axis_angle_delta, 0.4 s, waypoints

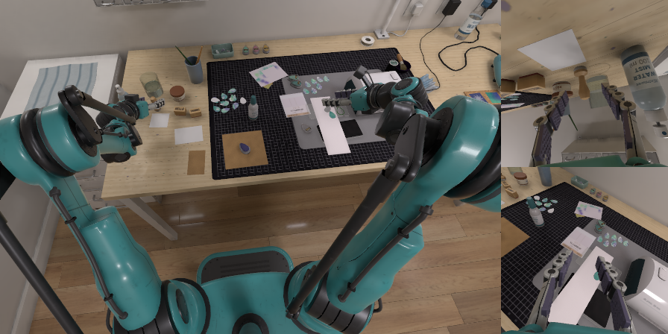R 601 -356 904, 66 34 -67, 46 -89 0, 49. L 756 288 810, 80 -18 -57, 22 98 0, 68. Camera 40 -8 1513, 48 -6 -88, -12 -99 0

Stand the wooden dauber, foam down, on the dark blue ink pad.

right position: -0.1 -0.1 0.0; rotation: 0.85 -0.42 -0.31 0.1
left position: 1.0 -0.2 -0.7; rotation: 0.26 0.96 -0.03 0.5
